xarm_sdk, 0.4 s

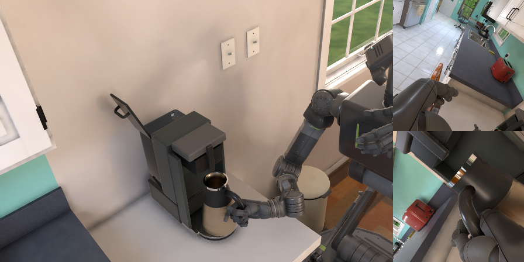R 585 -174 149, 99 14 -1, 14 -99 1, 0, tips 35 80 92, 22 66 127, 6 38 65, -9 34 61, -18 24 79. L 323 62 499, 35 -83 -43, -90 -42 8, 96, tips 15 12 123, 21 -106 124, 4 -106 125, -13 -107 122, -28 -104 102. Camera 1113 455 1115, -46 -66 -59, -77 63 -10
right.set_servo_cartesian([584.9, -173.9, 148.8, 118.5, -89.2, 69.5])
right.set_gripper_position(0)
right.move_thumb(35.3, 79.7, 91.7)
right.move_index(21.6, 66.1, 127.1)
right.move_middle(5.9, 38.3, 65.4)
right.move_ring(-9.3, 34.3, 61.1)
right.move_little(-18.0, 24.2, 78.7)
left.set_servo_cartesian([322.8, 62.2, 499.5, 169.7, -63.8, -55.6])
left.set_gripper_position(850)
left.move_thumb(15.0, 12.0, 123.1)
left.move_index(21.1, -105.6, 124.2)
left.move_middle(4.0, -106.2, 125.3)
left.move_ring(-12.6, -106.9, 121.5)
left.move_little(-28.2, -104.4, 102.2)

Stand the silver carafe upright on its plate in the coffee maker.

right.set_servo_cartesian([592.1, -177.3, 150.0, 152.0, -89.5, 35.8])
right.move_thumb(34.6, 82.8, 86.8)
right.move_index(22.4, 64.2, 126.9)
right.move_middle(3.9, 42.3, 62.4)
right.move_ring(-9.6, 37.8, 58.6)
right.move_little(-17.3, 23.4, 77.7)
left.set_servo_cartesian([322.6, 62.5, 499.6, 169.7, -63.8, -55.6])
